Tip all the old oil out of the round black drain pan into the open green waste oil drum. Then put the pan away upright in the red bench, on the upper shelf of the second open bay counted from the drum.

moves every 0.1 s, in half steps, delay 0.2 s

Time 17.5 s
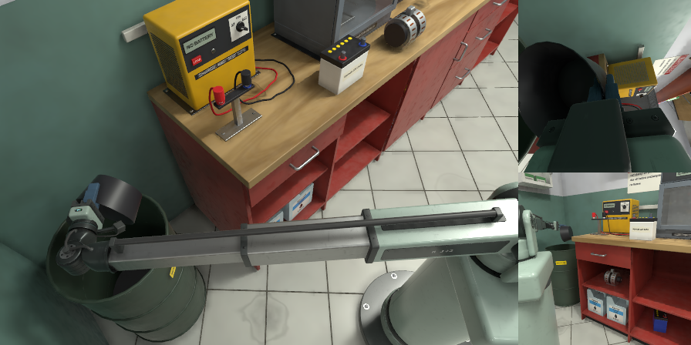C553 R369691384488512599505401512009e400684327

R566516506462506513500
R572516498463506515500
R579520496463506515500
R586524493463508515500
R595528488466508514500
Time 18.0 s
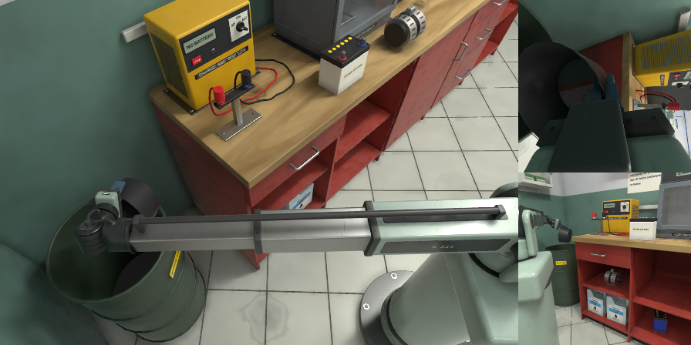C553 R387694386489543590518412544009e416671334

R606532484466508514500
R610538482469506514500
R609540480472506514500
R605542482476506512500
R606546484478504508500
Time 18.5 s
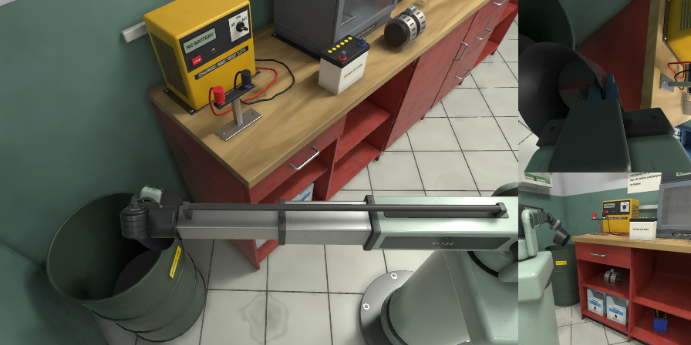C553 R413703382486566574532433566009e443666339

R605550485480504510500
R602550486481504508500
R601554487481504508500
R599558490480502510500
R596562493479502511500
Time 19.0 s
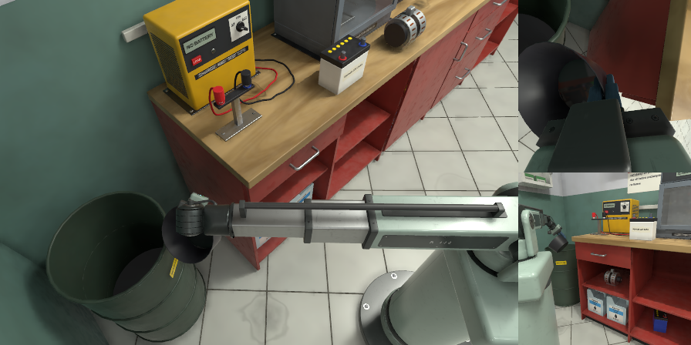C553 R441716378483578561540449576009e473670342

R595564498479502511500
R594568502477502513500
R589568506475502513500
R587570512473502515500
R585572518473500515500
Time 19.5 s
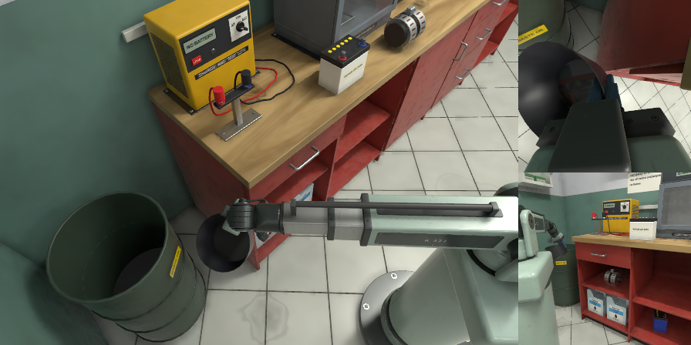C553 R466733377474586545546470583009e503681348

R584572522473500515500
R580570527475502513500
R580570534475502513500
R577566542477502513500
R576564549481504511500
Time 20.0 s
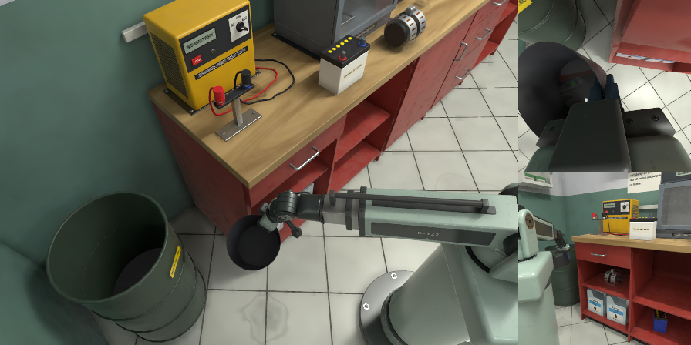C553 R488752383463590524550497587009e530694361

R576562556484504508500
R573558559488504506500
R574554565492504504500
R576552569493506502500
R575548570496506502500
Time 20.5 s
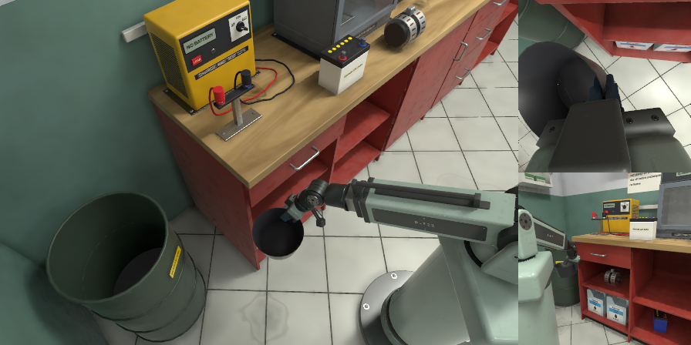C553 R508769397455589512552515584009e552708378

R578544573497506500500
R579540571498508499500
R582536571498510499500
R586534569501510498500
R591530568501510498500
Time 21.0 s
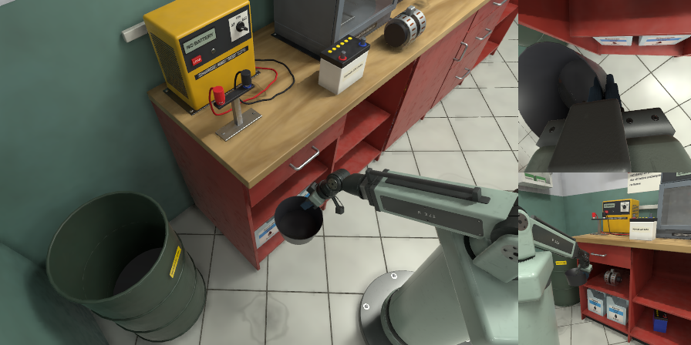C553 R528781416454588511556519581009e569718393

R594526565501512498500
R598522563500512500500
R596520559498512499500
R599520559500512497500
R597520557501512498500
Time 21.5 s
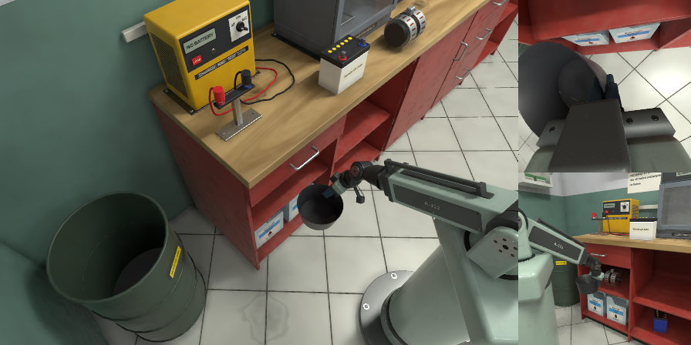C553 R553788434455588516564519575009e588724405

R597520557501512498500
R594520555500512497500
R579516548498510499500
R557512537500508500500
R534508521
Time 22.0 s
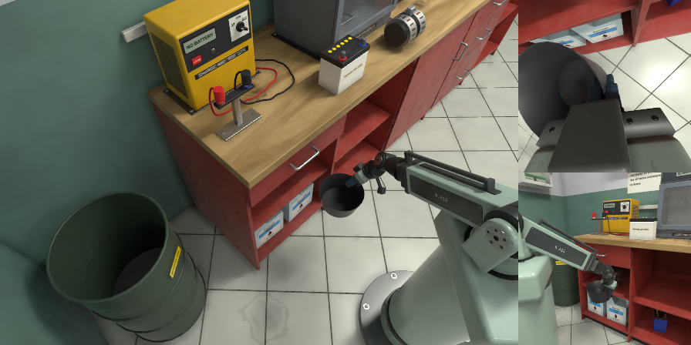C553 R578794448458588520571519568009e608729416

hold
hold
hold
hold
hold
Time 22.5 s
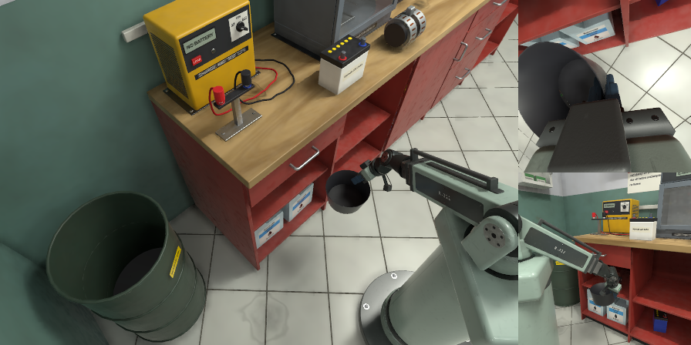C553 R584795452458588522573518566009e614730420

hold
R498500499
hold
hold
hold
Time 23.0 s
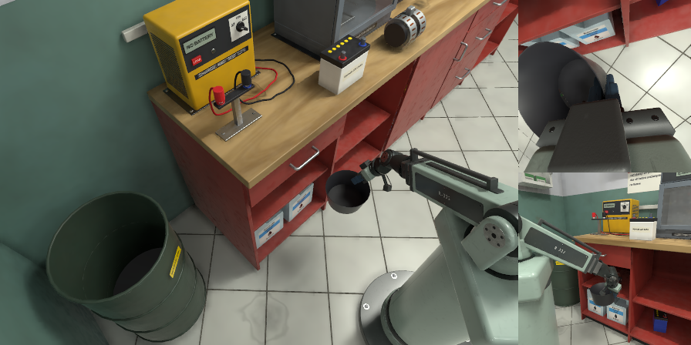C553 R584795452458588522573518566009e614730420

R517502521497504500500
R535504543497508500500
R553508566499510502500
R566510579499514502500
R572512586497516500500
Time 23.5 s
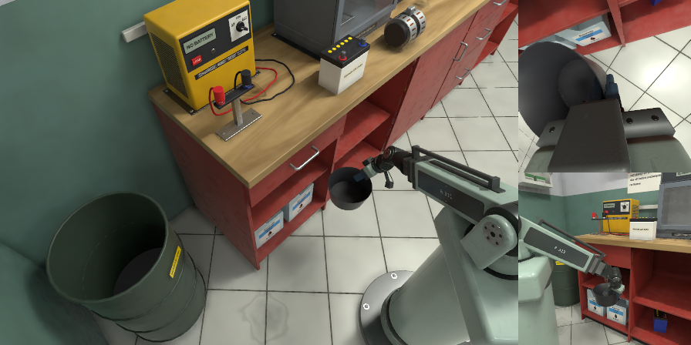C553 R589795458459588522575519563009e616731423

R571510591497516500500
R567510593499516502500
R563512595500518500500
R558512601500520500500
R549510606500522500500
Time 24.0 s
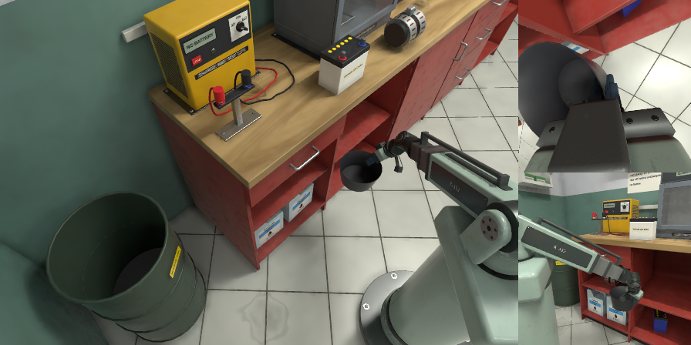C553 R607798481461588526583522552009e630735442

R532512609499522502500
R517512612499524502500
R498512617499524502500
R481512612500524500500
R474512609500524500500
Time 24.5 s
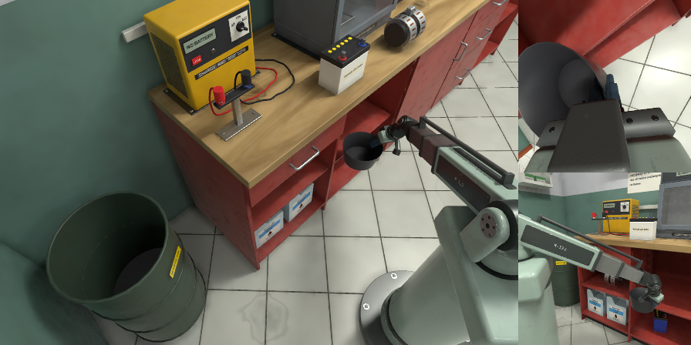C553 R616801510466588533591523533009e636739466

R470510608502526501500
R466510610500526503500
R470508604499524502500
R476508590500520500500
R481508571500516500500
